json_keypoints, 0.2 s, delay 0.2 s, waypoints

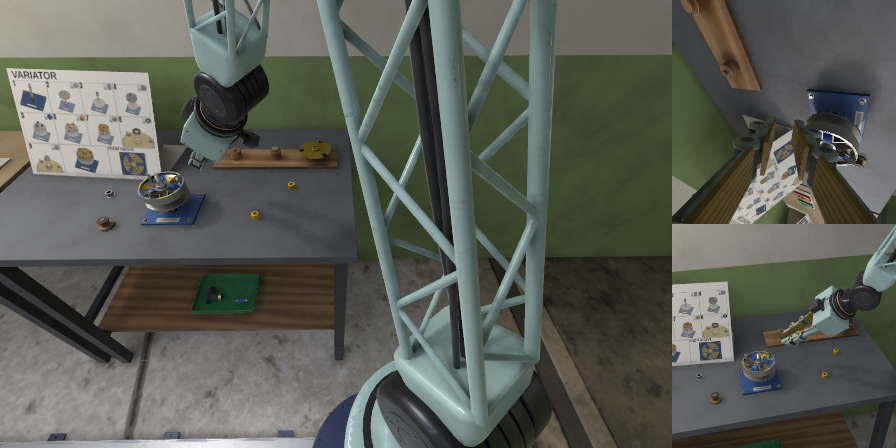R 764 59 156, 68 14 -72, -52 78 -34, 25. Base. Camera 45 163 607, 55 -40 -74, -59 -81 0
{"arm": {"points": [682.1, 42.2, 241.8, 775.9, 41.7, 163.6, 752.5, 77.0, 148.3]}, "base": [0.0, 0.0, 0.000]}

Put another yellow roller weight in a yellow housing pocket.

{"arm": {"points": [680.5, 33.6, 245.4, 771.1, 29.7, 163.7, 745.8, 62.6, 146.4]}, "base": [-0.2, -0.2, 0.000]}
